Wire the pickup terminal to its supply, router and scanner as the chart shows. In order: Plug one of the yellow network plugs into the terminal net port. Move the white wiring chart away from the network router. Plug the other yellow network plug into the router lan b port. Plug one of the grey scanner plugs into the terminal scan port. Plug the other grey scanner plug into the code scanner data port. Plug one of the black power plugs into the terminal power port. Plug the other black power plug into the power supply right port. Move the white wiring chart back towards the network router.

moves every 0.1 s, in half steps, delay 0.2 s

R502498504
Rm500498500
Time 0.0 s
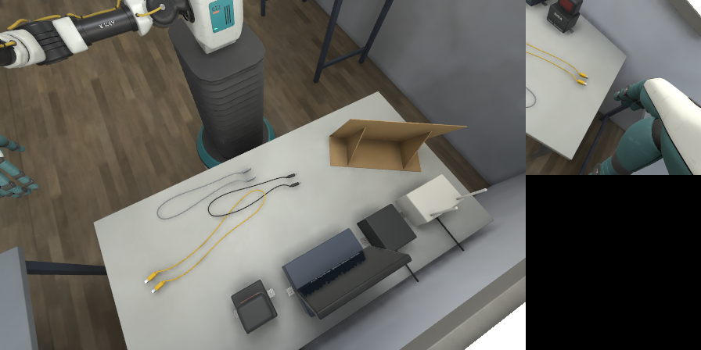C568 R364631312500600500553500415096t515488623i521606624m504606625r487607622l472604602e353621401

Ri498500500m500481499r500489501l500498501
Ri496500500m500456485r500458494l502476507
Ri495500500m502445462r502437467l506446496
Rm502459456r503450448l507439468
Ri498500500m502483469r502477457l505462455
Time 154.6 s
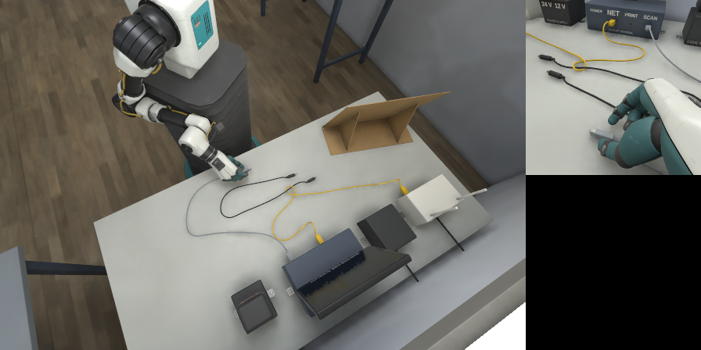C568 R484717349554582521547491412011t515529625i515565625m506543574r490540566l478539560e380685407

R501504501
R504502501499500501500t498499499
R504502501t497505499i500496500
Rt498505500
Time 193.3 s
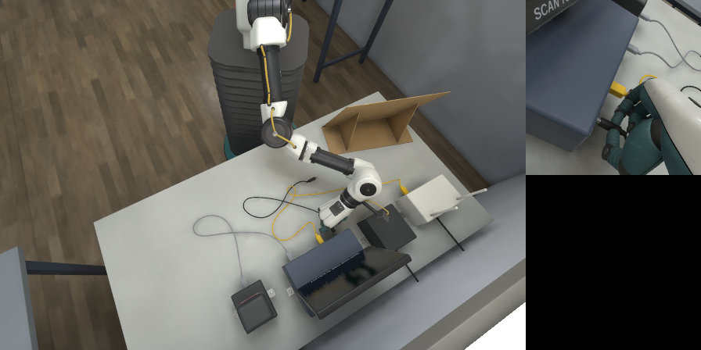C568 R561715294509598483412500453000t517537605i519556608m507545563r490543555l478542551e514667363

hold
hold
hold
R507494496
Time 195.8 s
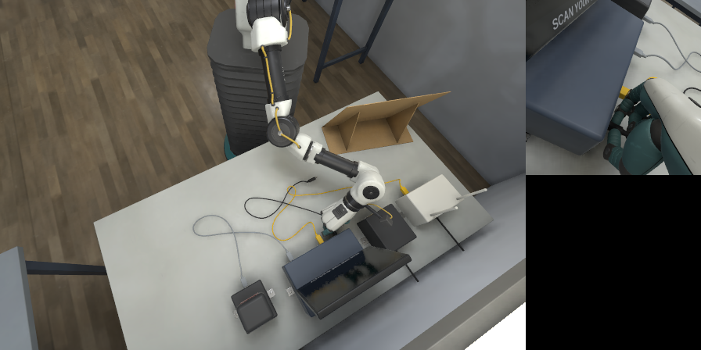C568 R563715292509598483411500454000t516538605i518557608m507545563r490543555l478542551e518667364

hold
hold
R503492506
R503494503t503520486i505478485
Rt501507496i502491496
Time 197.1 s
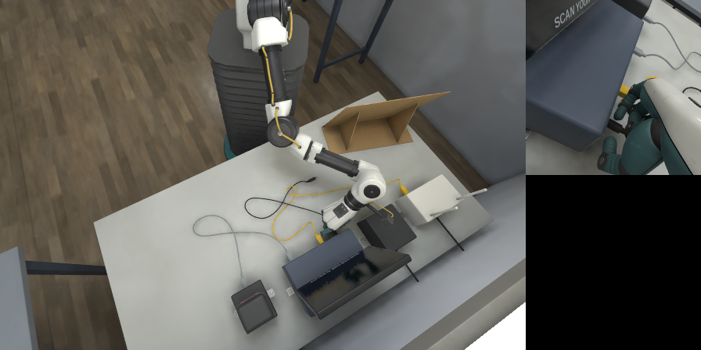C568 R563715293509598483412500453014t517527607i517568607m507543570r490541560l478540555e518667364

R490450526499498499500r500500502l500500502
R494432544497490494500i500499500
R508428559496478493500r500500502
R527432568494468492500m500500501r500500502l501500501
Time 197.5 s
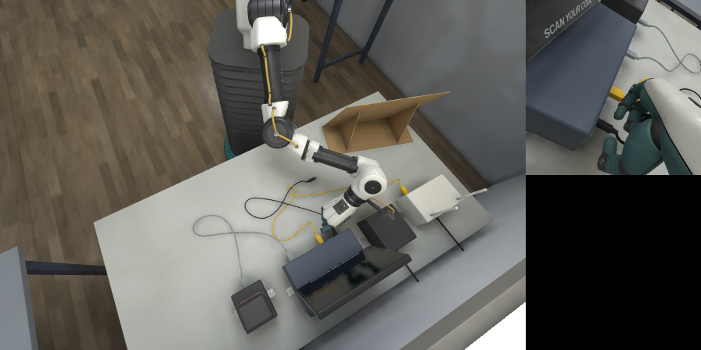C568 R562708296511598482413501451013t517527606i517567608m507544573r490541564l478540558e510664360

R539442569494462492500
R542452558493460496500r500499501l500499501
R537460543490460502500l500499501
R523464522488462510500
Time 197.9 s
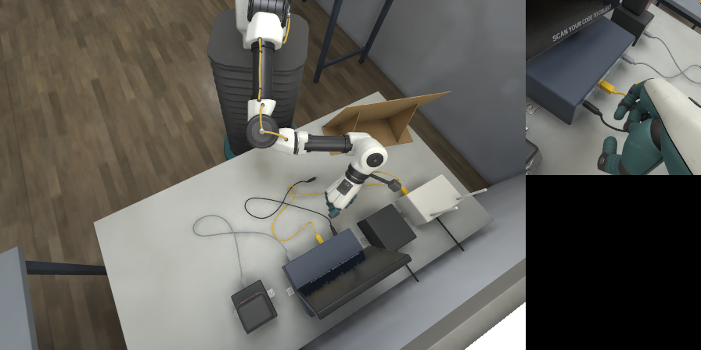C568 R568698307519596481424502435013t517527606i517567608m507544574r490541565l479540559e501656355

R514464508485466516500
R503462503487474520500
R497464506489484517500
R496474507493492510500
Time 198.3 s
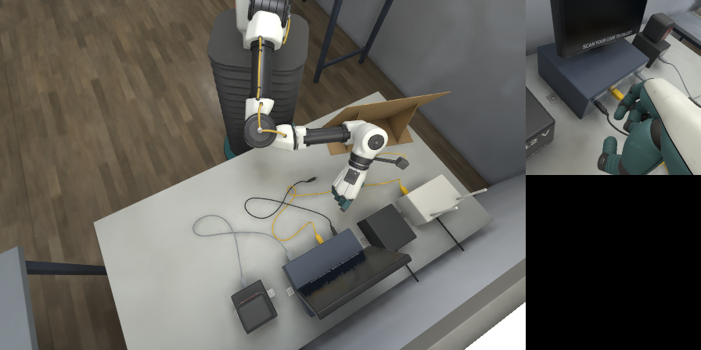C568 R572690311515596477443489419013t517527606i517567608m507544574r490540566l479539560e499655354

R497486506
hold
hold
hold
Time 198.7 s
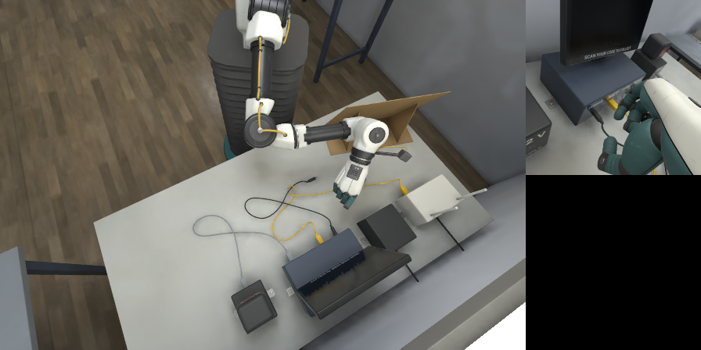C568 R571687311512596474447484417013t517527606i517567608m507544574r490540566l479539560e499654354

R499492501
R500478503e501486501
R501458501e503476506
R501442501e504466507
R499442501e502460504
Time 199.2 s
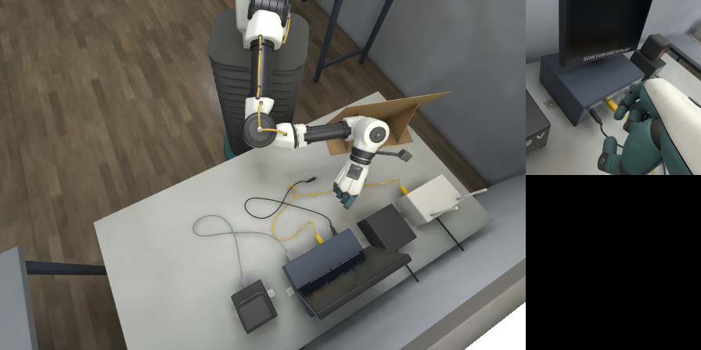C568 R571684311512596474446485417013t517527606i517567608m507544574r490540566l479539560e499651354

R497452503e503468508
R500456503e505474513
R500462503e505476515
R500470503e505482518
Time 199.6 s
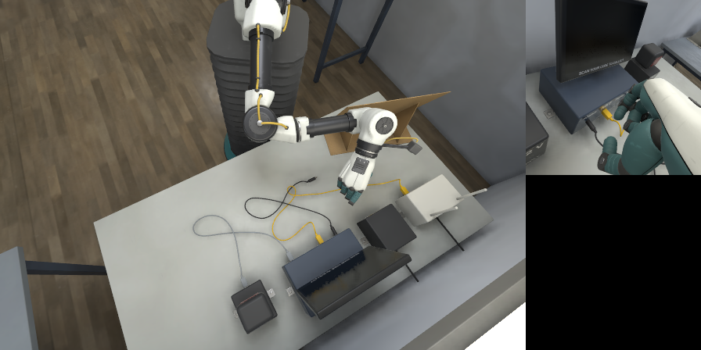C568 R571674311512596474446485417013t517527606i517567608m507544574r490540566l479539560e499645355

R500486503e502492513
hold
hold
hold
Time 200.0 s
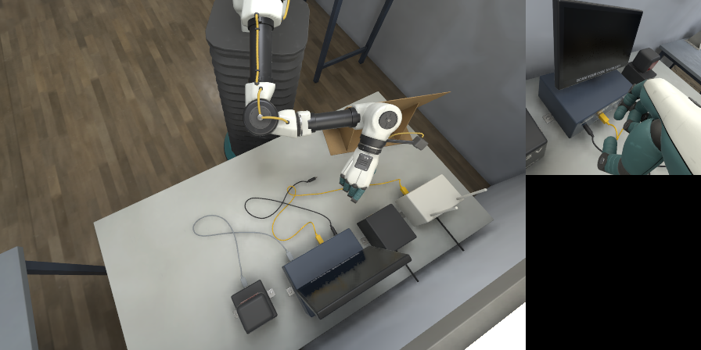C568 R571671311512596475446485417013t517527606i517567608m507544574r490540566l479539560e500643358

R501494501500500500500
hold
B497498502
B490494507
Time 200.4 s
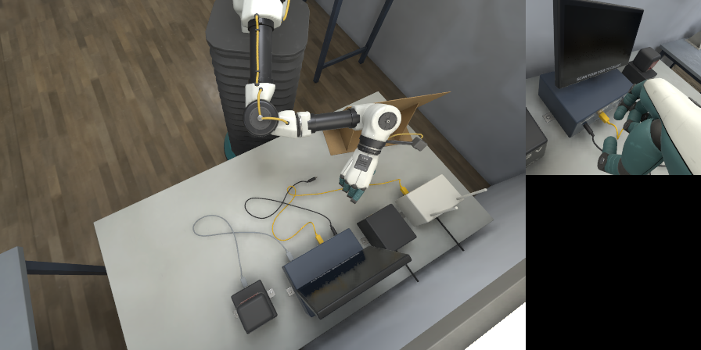C568 R571671311512596475446485417013t517527606i517567608m507544574r490540566l479539560e500643358

B482490513
B475486518
B469482521
B464479525
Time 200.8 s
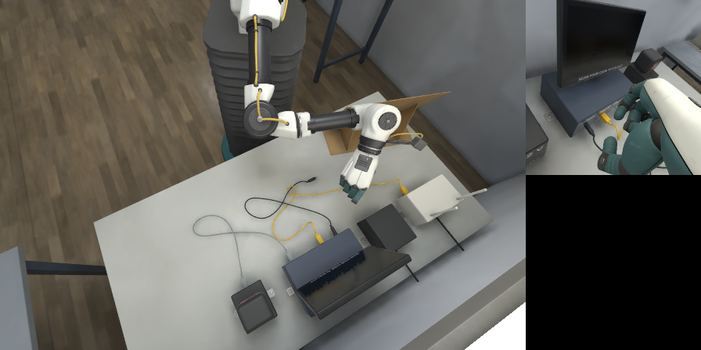C568 R570672311512596475449485415013t517527606i517567608m507544574r490540566l479539560e497642354

B461477527
B460477528
B461477527
B464478526
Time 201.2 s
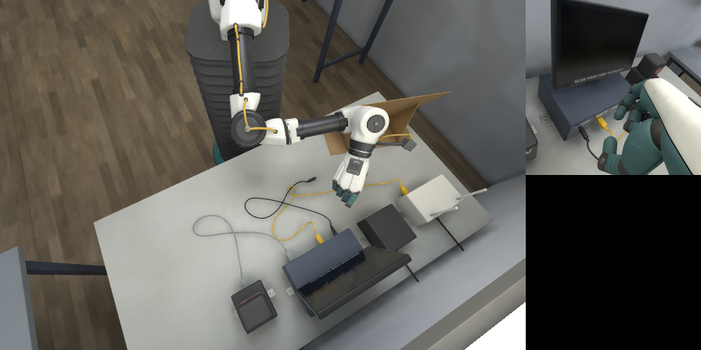C568 R565671308515596476456485412013t517527606i517567608m507544574r490540566l479539560e489643347

B467480523
B472484519
B479488515
B487493510
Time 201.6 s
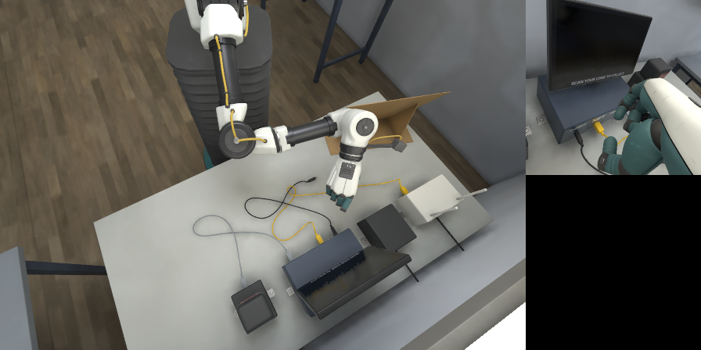C568 R561671306516596477462485409013t517527606i517567608m507544574r490540566l479539560e483643339

hold
hold
hold
hold
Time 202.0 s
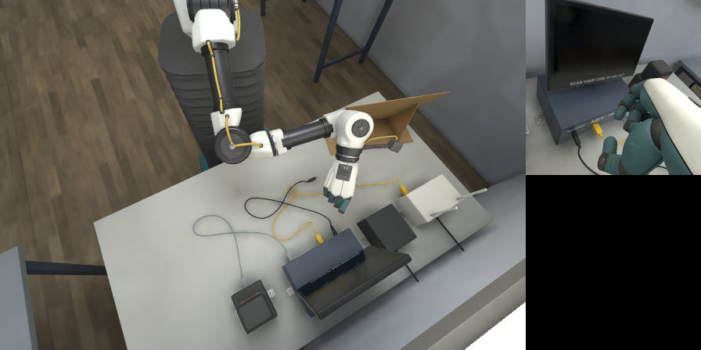C568 R560671305517596478463485408013t517527606i517567608m507544574r490540566l479539560e482644338

hold
hold
hold
hold
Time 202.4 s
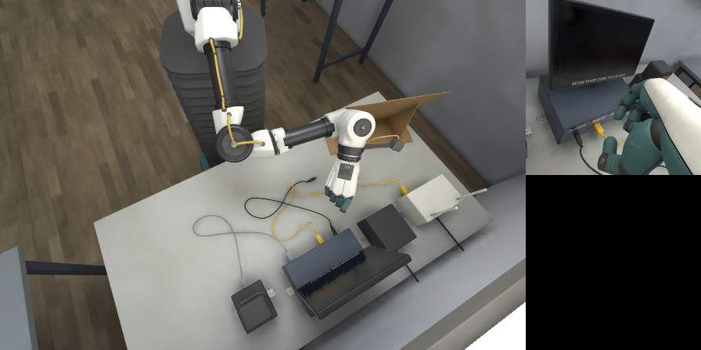C568 R560671306517596477463485408013t517527606i517567608m507544574r490540566l479539560e482643338

hold
R499510516501492501500
R497526527502482504500
R493546543502472504500
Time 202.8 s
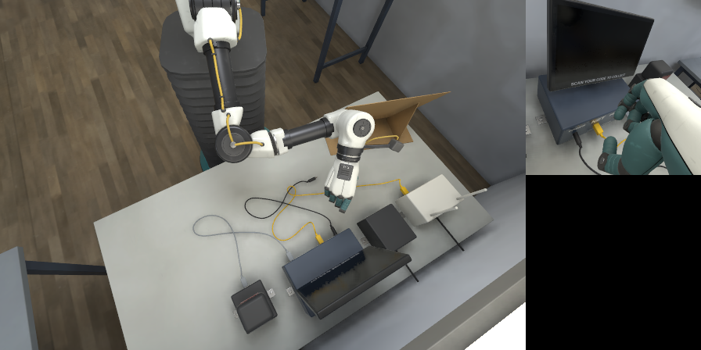C568 R560672306517596478464485408013t517527606i517567608m507544574r490540566l479539560e482643337

R491556551503466506500
R488560557504462504500
R487560559506460505500
R484560559506462505500
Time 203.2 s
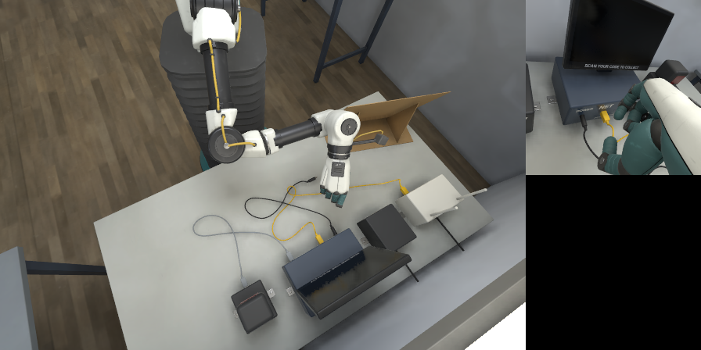C568 R559682315517597483485486402013t517527606i517567608m507544574r490540566l479539560e474645338

R482560557506462505500
R481560556507462504500
R478562553507462504500
R475564553510462504500
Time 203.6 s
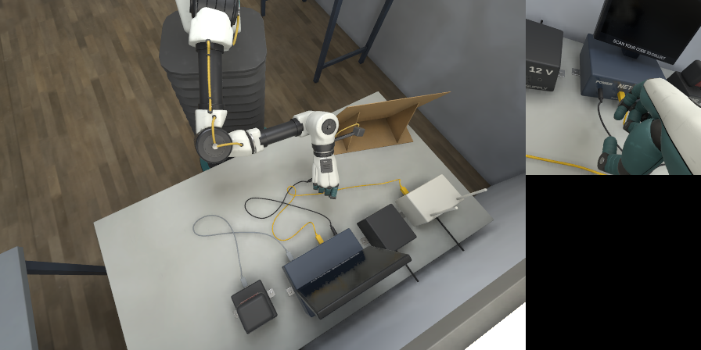C568 R555694325517598491510489401013t517527606i517567608m507544574r490540566l479539560e464647340

R471568552510462504500
R471566546510464504500
R470564541509468503500
R476554532507476501500
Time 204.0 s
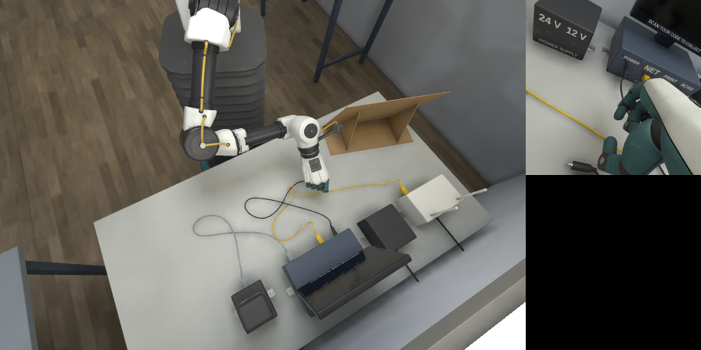C568 R550707335516599501534496406013t517527606i517567608m507544574r490540566l479539560e455649343

R481540523507482501500
R489524515
hold
R500500503
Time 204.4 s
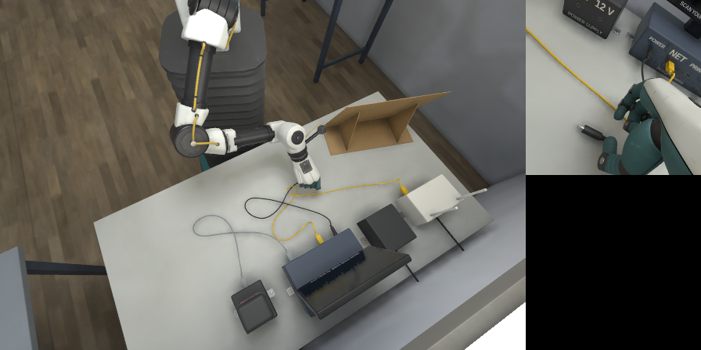C568 R545715340514599507546500411013t517527606i517567608m507544574r490540566l479539560e449650346

hold
hold
R510506504
R516518507
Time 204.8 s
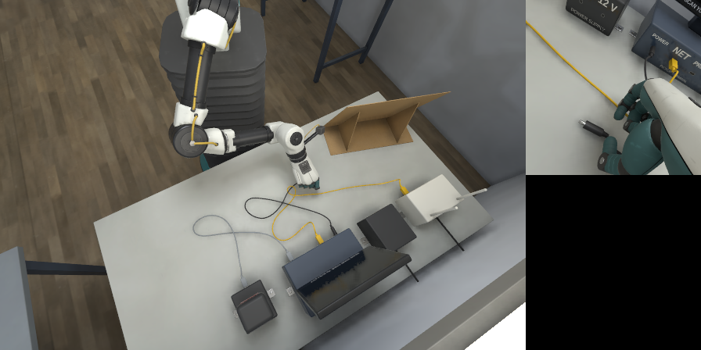C568 R545716340514599508546500411013t517527606i517567608m507544574r490540566l479539560e449650346

R517528508
R512530508
R507526507
R504520504
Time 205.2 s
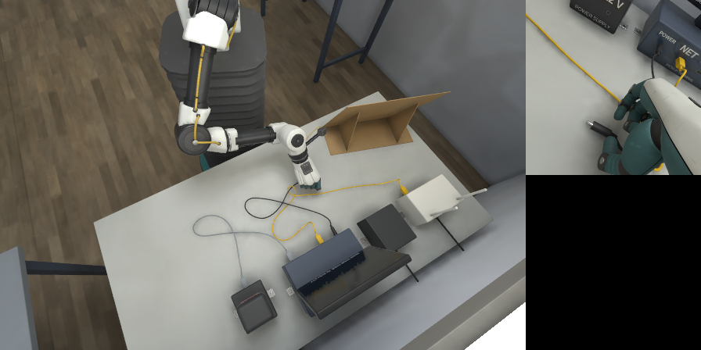C568 R548720341514599508546500411013t517527606i517567608m507544574r490540566l479539560e450658353

R501516501
R501510501
hold
hold
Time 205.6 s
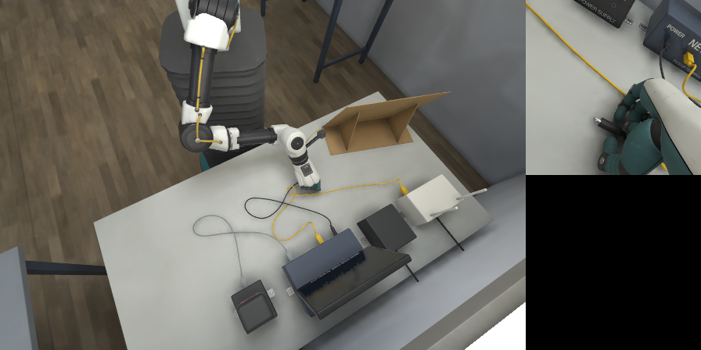C568 R548724341514599508546500411013t517527606i517567608m507544574r490540566l479539560e450661357

R501500501499500501500t501505500i501495500
hold
Ri500495500
Ri500495500
R499498501
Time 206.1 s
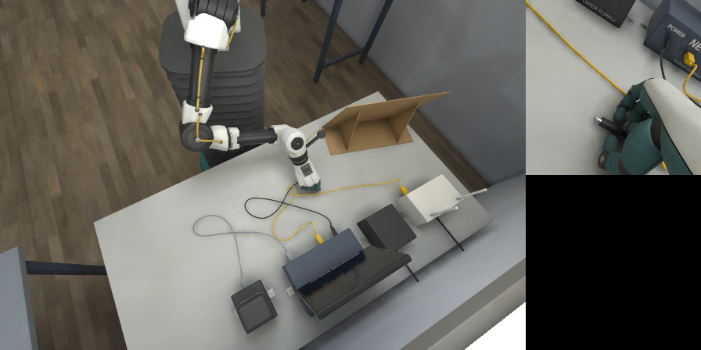C568 R548724341514599507546500411007t518531606i518563608m507544574r490540566l479539560e450661357

Rt500502500i501495500
Rt500503500i501495500
Ri500498500
R501500501t500500499i500499499
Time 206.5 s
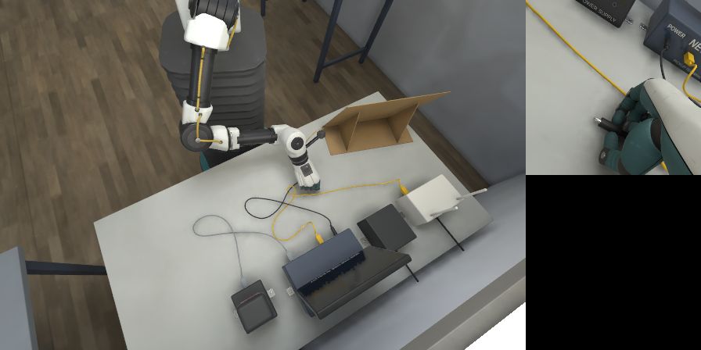C568 R548724341514599507546500411003t518533606i518558608m507544574r490540566l479539560e450661357

R501500501t500502498i500497498m500500497r500501498l500501498
Rt500504497i501495497r500500497l501500497
Rm500500497l501501497
Rt500505498i501494498m500500497r500500497l501501497
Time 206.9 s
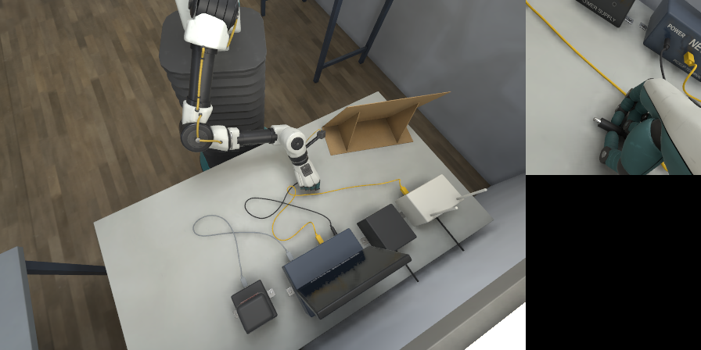C568 R548724341514599507546500411001t518534605i519557607m507544573r490540565l478539559e450661357

Rm500500497r500500497
Rm500500497r500500497l500500498
Rm500500497r500500497l500500498
R501494501t501512494i502488493m500500497l500500498
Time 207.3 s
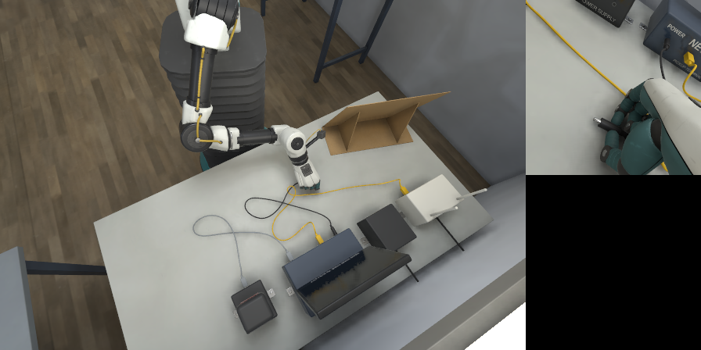C568 R548724341514599507546500411000t518535606i519556608m507544569r491540561l479540555e450661357

R500490503t503521487i505480486r499501499l500501498
R501478501t504527481i505476479m500501498r499501499
R500464503i503477480m500501498r500501499l500501499
R503458503t505527481i505475480m500501498r500501498l500501499
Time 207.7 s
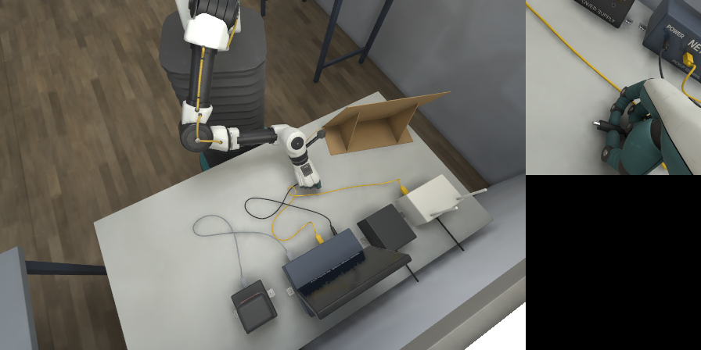C568 R548723341514599507546500411000t517535605i520555607m507544566r490541559l479541553e450661357

R503462503i506475480
R501472501m500500499r500501499l500500499
hold
hold
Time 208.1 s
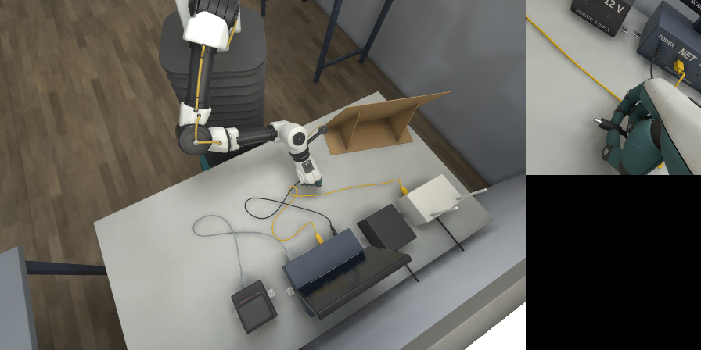C568 R548716341514599507546500411000t517537605i519556608m507545563r490542557l478542552e450655350

Ri506475479r499501499
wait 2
R510482501503508497500
R518464501506518497500
R527448500510528495500
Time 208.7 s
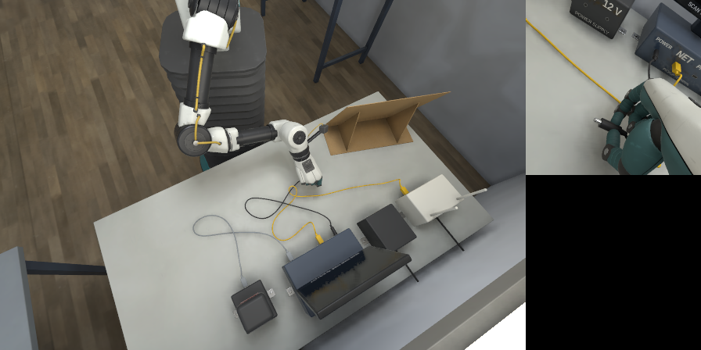C568 R548715341514599507545500411000t517537605i519556608m507545563r489543556l478541551e451654349

R531444502513536495500
R530446500514540494500
R528452499515540495500
R525460499515540495500
